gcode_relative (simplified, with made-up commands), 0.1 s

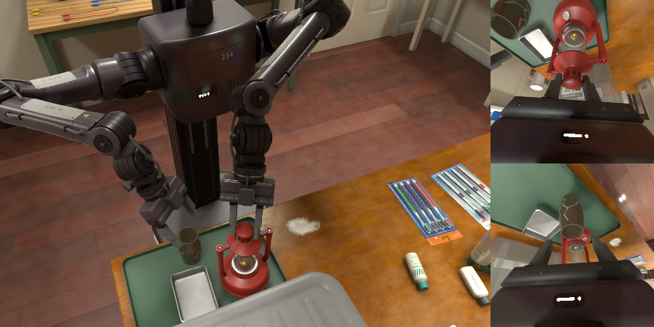R 448 -243 135, 39 31 -87, -62 79 0, 78. L 559 -146 196, 42 -31 -85, 60 80 1, 40. Base. Camera 978 -385 915, -60 34 -72, 49 87 1

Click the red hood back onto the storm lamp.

T1 G91 G1 X-0.3 Y0.6 Z-8.9
T2 G91 G1 X-0.2 Y0.4 Z-3.3 A0.0 B0.0 C0.0 S27.0
